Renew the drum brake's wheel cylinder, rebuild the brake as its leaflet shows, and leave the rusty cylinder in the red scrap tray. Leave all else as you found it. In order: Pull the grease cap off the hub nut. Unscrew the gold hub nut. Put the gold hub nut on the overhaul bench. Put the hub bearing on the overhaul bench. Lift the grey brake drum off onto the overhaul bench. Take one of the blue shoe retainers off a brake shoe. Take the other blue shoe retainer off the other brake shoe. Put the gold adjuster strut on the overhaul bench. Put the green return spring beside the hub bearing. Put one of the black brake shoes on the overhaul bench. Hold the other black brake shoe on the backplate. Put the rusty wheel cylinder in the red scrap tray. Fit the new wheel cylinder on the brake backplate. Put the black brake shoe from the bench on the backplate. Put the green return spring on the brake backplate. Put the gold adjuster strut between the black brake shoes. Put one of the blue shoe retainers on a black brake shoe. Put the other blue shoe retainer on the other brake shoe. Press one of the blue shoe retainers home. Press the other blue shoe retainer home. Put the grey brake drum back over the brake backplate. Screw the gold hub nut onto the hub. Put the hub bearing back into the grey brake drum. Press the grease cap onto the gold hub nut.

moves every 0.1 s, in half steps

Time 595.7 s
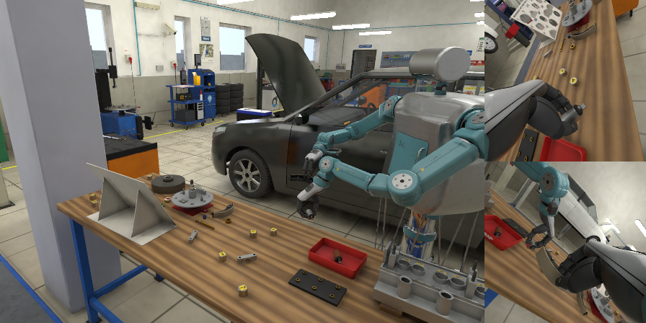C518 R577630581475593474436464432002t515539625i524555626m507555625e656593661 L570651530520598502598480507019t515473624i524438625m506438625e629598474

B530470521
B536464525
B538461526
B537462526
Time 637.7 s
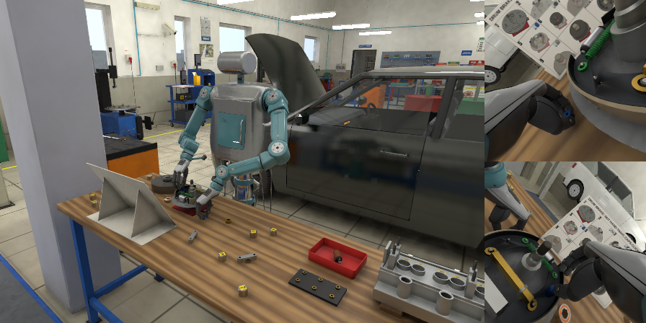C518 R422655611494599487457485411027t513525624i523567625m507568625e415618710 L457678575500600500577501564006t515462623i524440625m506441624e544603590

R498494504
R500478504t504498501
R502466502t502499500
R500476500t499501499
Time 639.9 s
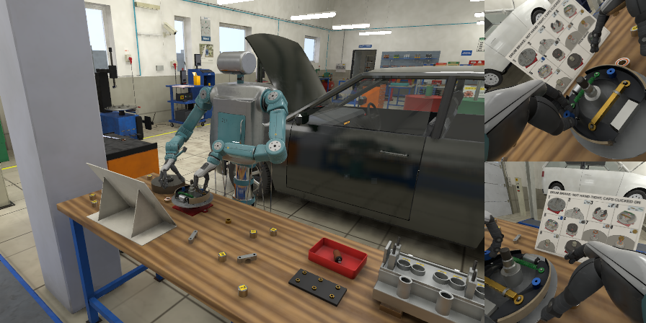C518 R412655621546580462440497420096t515488623i524605624m507606625e407613731 L452653597500600499576500564007t514463623i524441624m506441624e540601588

R490510508493504482500 L500512502
R494508506495502488500
R496504502498502494500
hold
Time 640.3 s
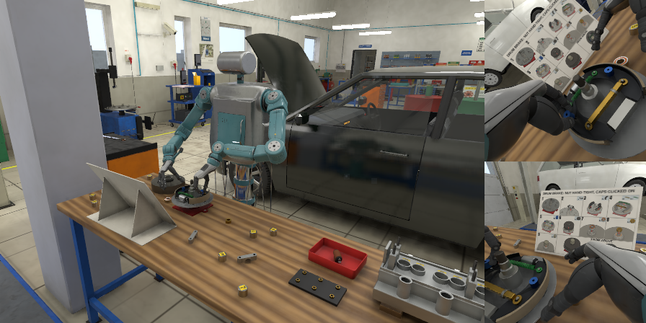C518 R410656622552574458438500422096t515488623i524606624m507606625e406612733 L452655597500600499577500564007t514463623i524441624m506441624e540601588

R500500500500500500500
hold
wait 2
L498502500
L498504498
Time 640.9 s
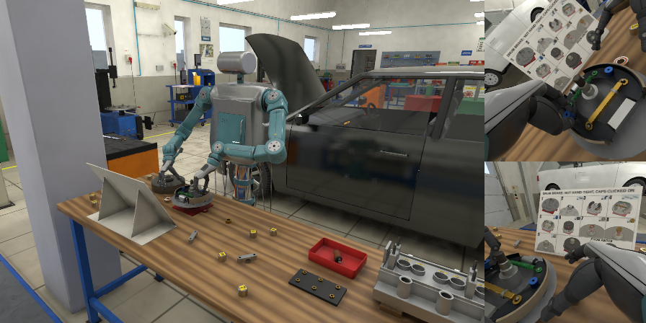C518 R410656622552574458438500422096t515488623i524606624m507606625e406612733 L452655597500600499577500564007t514463623i524441624m506441624e540601588

L498506498502500500500
L500508498
L500508498
L498506498
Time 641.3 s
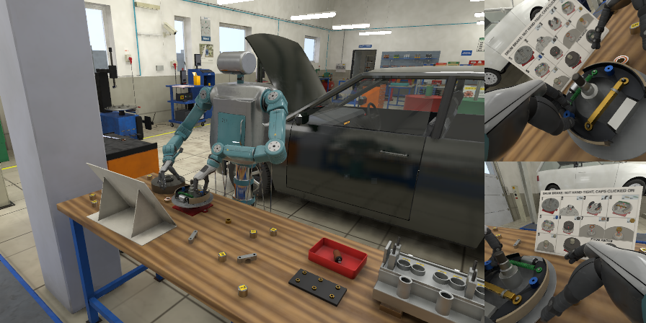C518 R410656622552574458438500422096t515488623i524606624m507606625e406612733 L452656596500600500577500564007t514463623i524441624m506441624e540602588

L500504502
L502504506
L502506504
L500510500
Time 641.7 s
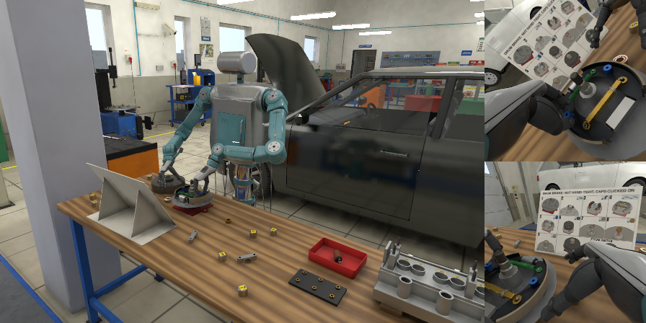C518 R410656622552574458438500422096t515488623i524606624m507606625e406612733 L452657597500600500577500564007t514463623i524441624m506441624e540602589

L500512498
L500512500500500500500
hold
hold
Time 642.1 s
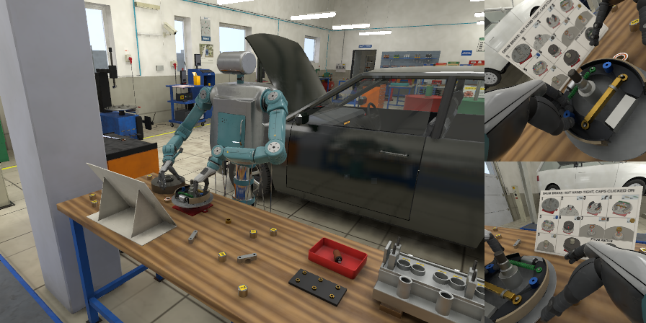C518 R410656622552574458438500422096t515488623i524606624m507606625e406612733 L451659597500600500576500564007t514463623i524441624m506441624e540603589

hold
Lt502493498i499504499m500504499
L500498500t500499500i500501500m500501500
L500496500t500501500i500499500m500499500
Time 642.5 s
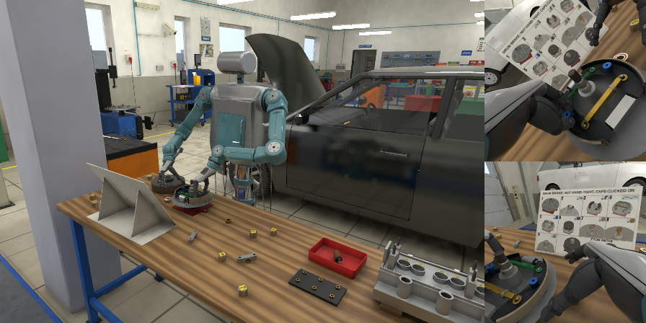C518 R410656622552574458438500422096t515488623i524606624m507606625e406612733 L451659597500600500576500564008t514464624i524440625m506441625e540603589

Lt500502500i500499500m500498500
Lt500502500i500498500m500497500
L500498500t500502500i500497500m500497500
L500488500t500507500i500492500m500493500
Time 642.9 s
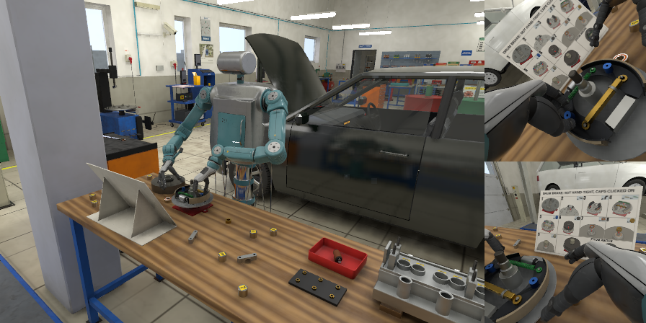C518 R410656622552574458438500422096t515488623i524606624m507606625e406612733 L452658597500600500576500564014t514466624i524438625m506437625e540603589

L498476498t501507500
L492474492494500508500t501506501i500496501
L485478483489500514500t501504501
L485490483487500513500m501500500
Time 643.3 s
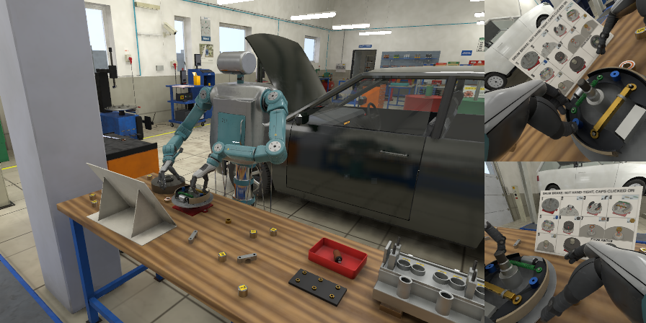C518 R410656622552574458438500422096t515488623i524606624m507606625e406612733 L449653594494600495576508564027t515474625i524432625m506432625e541602588

L487502485489500512500
L492512494494500508500
L496516498
L500520500
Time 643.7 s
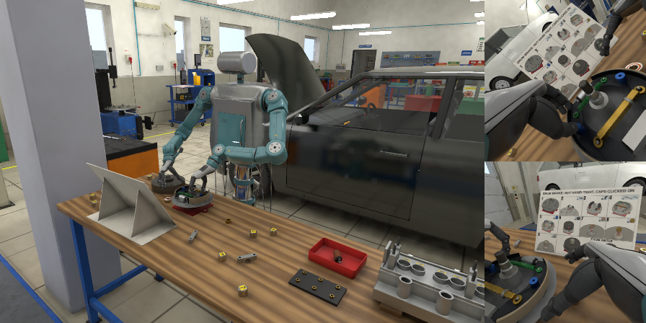C518 R410656622552574458438499422096t515488623i524606624m507606625e406612733 L447654593489599491576514564027t515475625i524432626m507432625e541603590

L502526498
L506526496
L508526496
L504524500
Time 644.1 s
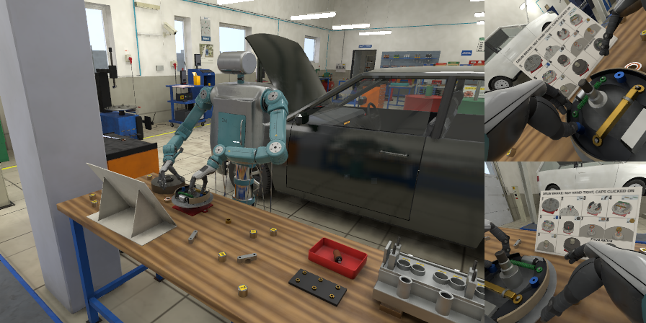C518 R411656622552574458438499422096t515488623i524606624m507606625e406612733 L448655593489599492576514564026t515473624i524432626m507432625e542603590

L500524502
L496524498
L498522492t503501501
L500510492e500496496
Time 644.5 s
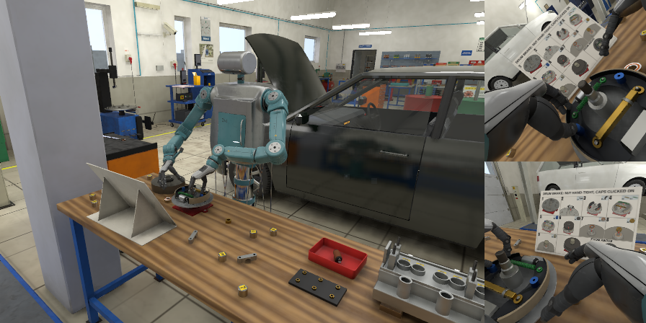C518 R411656622552574458438499422096t515488623i524606624m507606625e406612733 L447655593489599492576513564028t514475624i524432626m507432625e541603590

L504494496
L502478500t503499500
L500466500t501500500
L500476500t499500500
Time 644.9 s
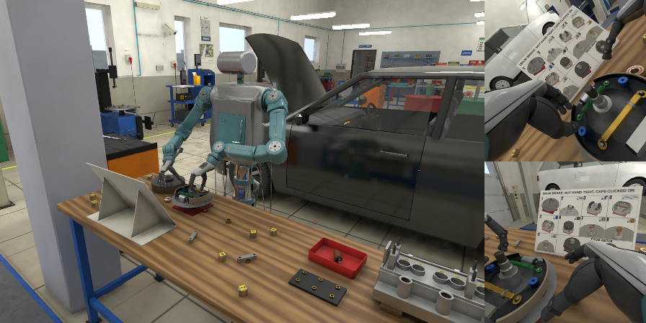C518 R410656622552574458438500422096t515488623i524606624m507606625e406612733 L447650592489599491576514564027t517474625i524432626m507432625e541602588

L502492500
hold
hold
hold
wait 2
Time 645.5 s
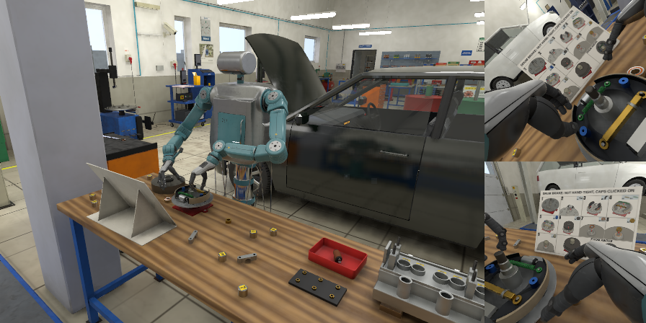C518 R410656622552574458438500422096t515488623i524606624m507606625e406612733 L448650593489599491576514564027t515475625i524432626m507432625e541601588

L502498496506500504500t500505500i500495500m500495501
L506496492512498509500t500510500i500489500m500489501
L513494489517496513500t500515500i500484500m500484501
L515494487523494515500t500518500i500482500m500482500
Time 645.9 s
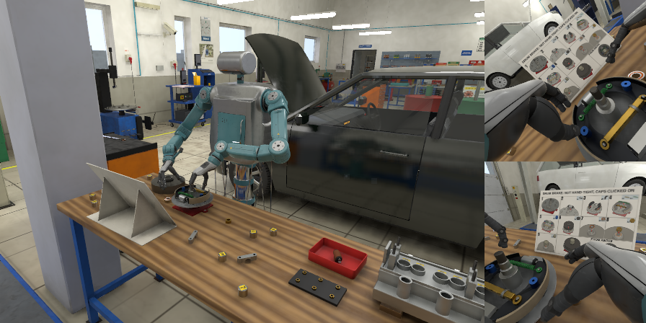C518 R410656622552574458438500422096t515488623i524606624m507606625e406612733 L449649592484599498574513566045t515483625i524423626m507423626e545601587

L517496485525494517500t500519500i500482500m500482500
L519496485527494519500t500519499i500482499m500482499
L519496483529494521500t500518498i500484499m500482500
L519496483529494521500i500489498m500488499e548484496
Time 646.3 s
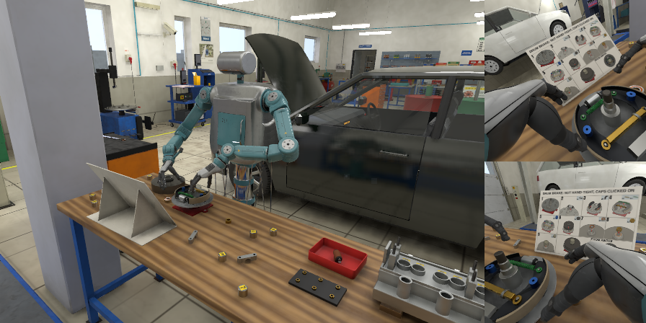C518 R410656622552574458438500422096t515488623i524606624m507606625e406612733 L452648589470594517569509571091t515506624i524399625m507400626e556599587

L519496483527494521500e544482496
L519498483527492519500
L519498485527494519500
L517498487525494517500
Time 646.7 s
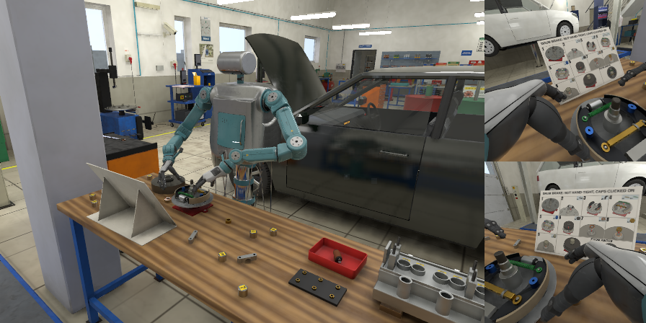C518 R410656622552574458438500422096t515488623i524606624m507606625e406612733 L455647586456583533565504576096t515512623i524398626m507394625e565595586

L513500489519496513500
L508500492514496511500
L506500494508498506500
L504500496506498504500
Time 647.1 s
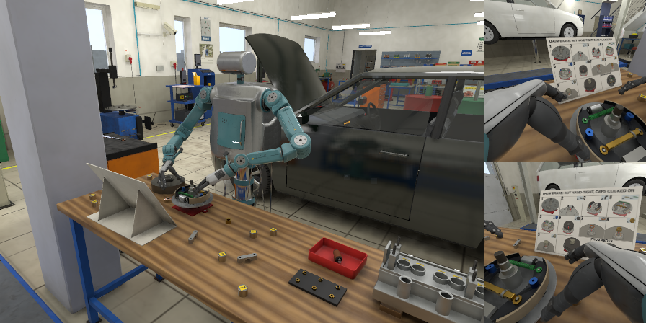C518 R410656622552574458438500422096t515488623i524606624m507606625e406612733 L457646585448575541563500578096t515512623i524399626m507394625e568594587

hold
hold
hold
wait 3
Le503520516
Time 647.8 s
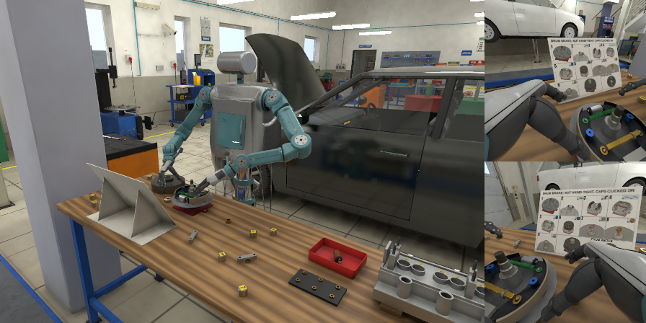C518 R410656622552574458438500422096t515488623i524606624m507606625e406612733 L457646584448574542562500578096t515512623i524399626m507394625e569594587

Le505534528
Le504538534
L500500500e502538534
Le500538538
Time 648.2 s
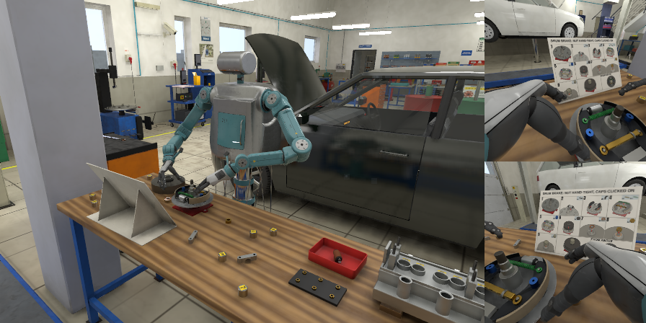C518 R410656622552574458438500422096t515488623i524606624m507606625e406612733 L457646584448574542562500578096t515512623i524399626m507394625e569601593

Le496540542
Le496534536
hold
hold
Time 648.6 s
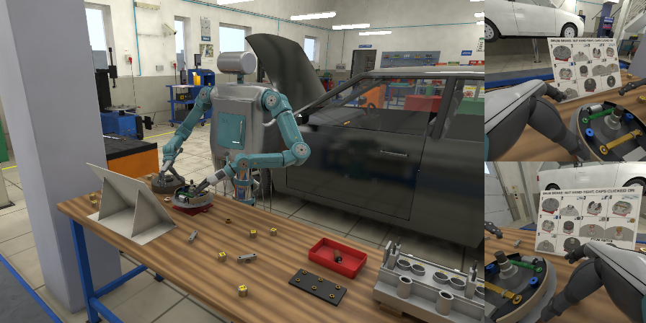C518 R410656622552574458438500422096t515488623i524606624m507606625e406612733 L457646585448574542562500578096t515512623i524399626m507394625e569608600

hold
B498496497
B494484491
B488469484
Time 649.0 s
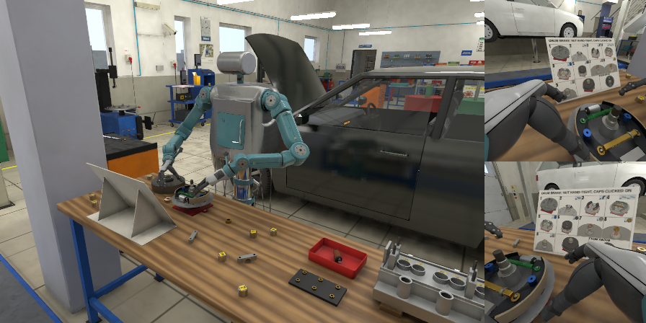C518 R409656625552575458437500422096t515488623i524606624m507606625e405612737 L455646587448574543563500578096t515512623i524399626m507394625e566608602

B484458478
B482455476
B483458478
B487468483
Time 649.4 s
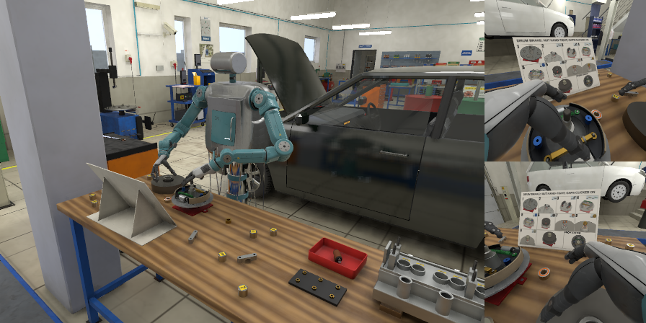C518 R394656651549574454432500427096t515488623i524606624m507606625e399612762 L437646610451574546568500573096t515512623i524399626m507394625e550608616

B493483490
B497492495
B497486492
B492471485
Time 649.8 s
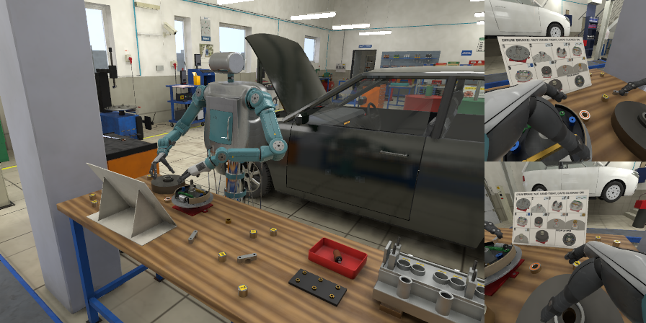C518 R389656659547575453430500429096t515488623i524606624m507606625e397612771 L432646617452574547570500571096t515512623i524399626m507394625e544608621

B488459479
B486453476
B487455477
B490465482
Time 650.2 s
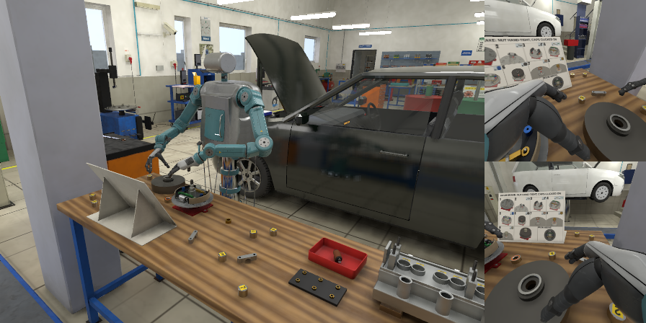C518 R375656685544574449425500434096t515488623i524606624m507606625e391612795 L415646640456574550575500566096t515512623i524399626m507394625e527608635

B494480490
hold
hold
hold
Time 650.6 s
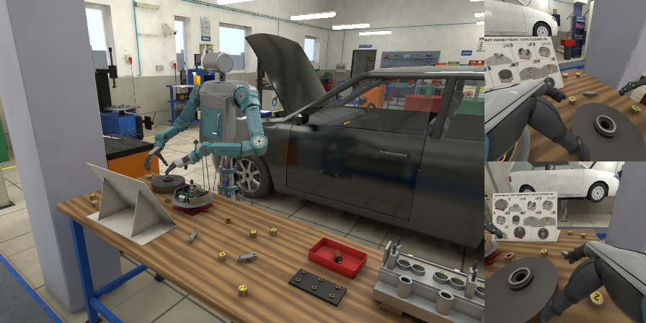C518 R372656691543574449424500435096t515488623i524606624m507606625e390612802 L411646646457574551576500565096t515512623i524399626m507394625e523608639

hold
hold
hold
hold
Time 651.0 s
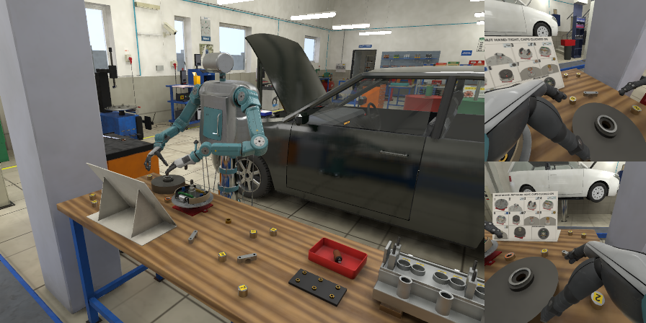C518 R372656691543574449424500435096t515488623i524606624m507606625e390612801 L411646645457574551576500565096t515512623i524399626m507394625e524608639

hold
hold
R498522500 L498522500
R498544498 L498548498
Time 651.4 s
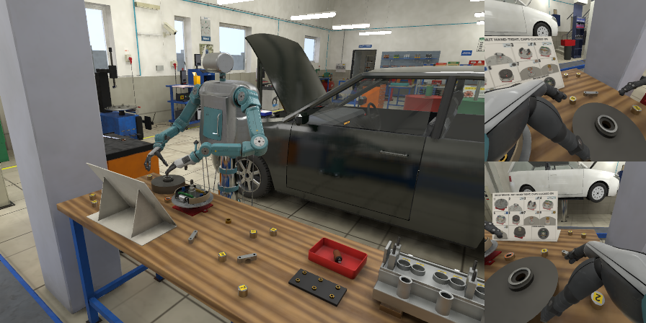C518 R372658691543574449424500435096t515488623i524606624m507606625e390612801 L411648645457574551576500565096t515512623i524399626m507394625e523608639

R498552498 L498568500
R496546500 L498578500
R498536500 L498572498
R498522500 L498556498
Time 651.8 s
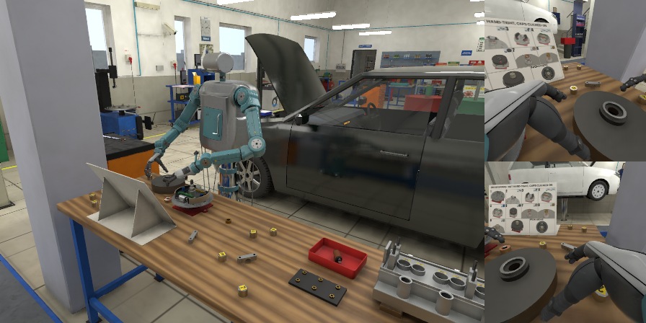C518 R372667691543574449424500435096t515488623i524606624m507606625e390613798 L410663645457574551576500565096t515512623i524399626m507394625e520611642

R500510500 L498538498
L500524500
hold
R500500500 L500504500
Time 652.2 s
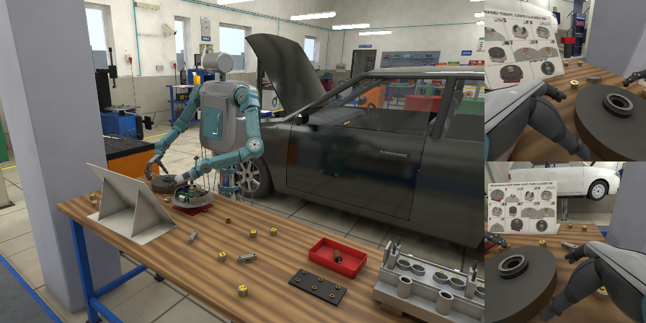C518 R372669691543574449424500435096t515488623i524606624m507606625e391613798 L410669645457574551576500565096t515512623i524399626m507394625e519612643

hold
hold
hold
R502512496 L496508504
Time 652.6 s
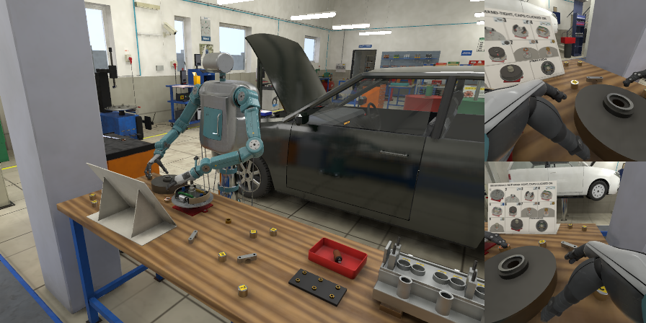C518 R372669691543574449424500435096t515488623i524606624m507606625e391613798 L410669645457574551576500565096t515512623i524399626m507394625e518612643

R506522490502502500500 L492520510
R508526490 L492526510
R506526492 L494526508
R504520494 L496520506
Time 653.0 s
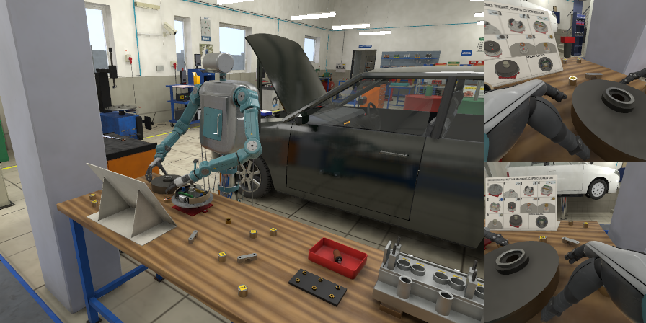C518 R373674689543575449423500436096t515488623i524606624m507606625e392615795 L408674647457574551576500565096t515512623i524399626m507394625e516614645

R506514492 L494512508
R511508486 L489506512
R517504481 L483502519
R521500477 L479500525
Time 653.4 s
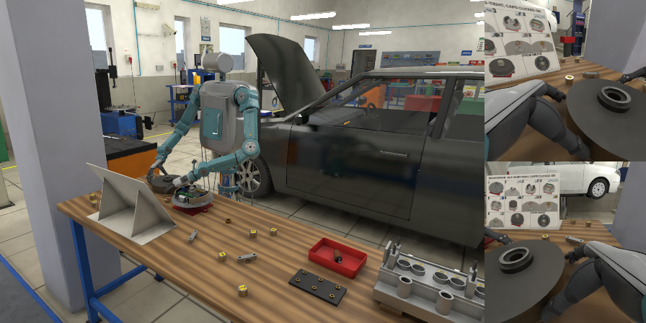C518 R376676686543575449423500436096t514488623i524606624m507606625e394617792 L406675650457574551576500565096t515512623i524399626m507394625e513616647

R523500473 L477500527
R523498471 L477500529500502500500
R523498473t506504502 L476502533t505497502i502496499
R523498475t510507504 L479502531t509495503
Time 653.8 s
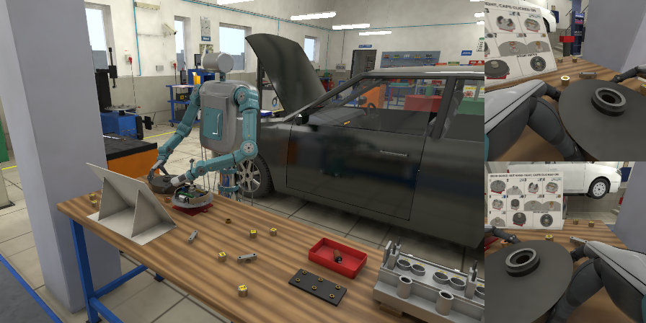C518 R378676683542576450423500436096t504481619i520611622m507606625e397619789 L403675653458575551577500564096t504519619i521391623m507394625e511617650

R521500479t514510505i503494502 L485502529t513491504
R521500481496500498500t518512506i504492503 L487500525t517489506i504504502
Rt520514507i504491504 Lt520487506i504506502
Rt522516507i504489504 Lt522485506i505508503
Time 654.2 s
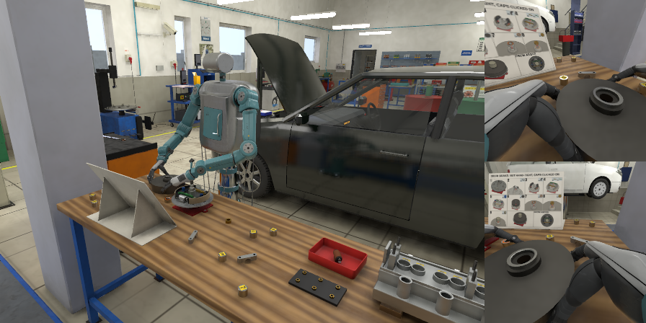C518 R378676682542576450423500436096t505480619i520612622m507606625e397619788 L403676653458576551577500564096t505520618i521388621m507393625e510618650

Rt524517507i505488505 Lt523483507i505510504
Rt525519507i505487505 Lt525481507i505511504m500501501
Rt527521507i505486505 Lt526479507i506513505
Rt528523507i506485505 Lt527478507i506514505
